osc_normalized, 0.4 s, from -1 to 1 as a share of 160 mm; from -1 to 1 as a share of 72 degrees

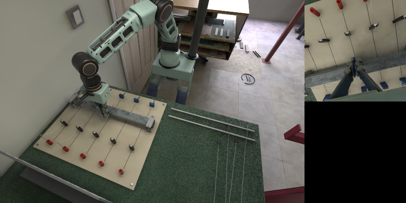R 587 -158 57, 5 -1 -100, 0 -100 1, 0. Base. Camera 873 201 644, -58 -23 -78, -35 94 -2

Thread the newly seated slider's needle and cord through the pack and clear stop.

[0.143, -0.003, -0.003, 0.000, 0.000, 0.000, 1.00, 0.000, 0.000, 0.000]
